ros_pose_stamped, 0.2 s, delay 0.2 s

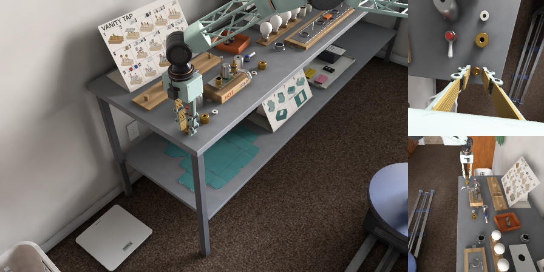R 782 756 836, 0 0 -100, -100 0 0, 38. Base. Camera -37 1519 1842, 50 -52 -69, -75 -66 -5
pose: {position: {x: 0.7818, y: 0.7558, z: 0.8359}, orientation: {x: 0.706, y: -0.708, z: -0.001, w: 0.001}}
gripper: {position: 0.0376}
base: {forward: 0.0000, left: 0.0000, turn_left: 0.000}

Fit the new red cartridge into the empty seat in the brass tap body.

pose: {position: {x: 0.7817, y: 0.7560, z: 0.8359}, orientation: {x: 0.706, y: -0.708, z: -0.001, w: 0.000}}
gripper: {position: 0.0176}
base: {forward: 0.0000, left: 0.0001, turn_left: 0.000}
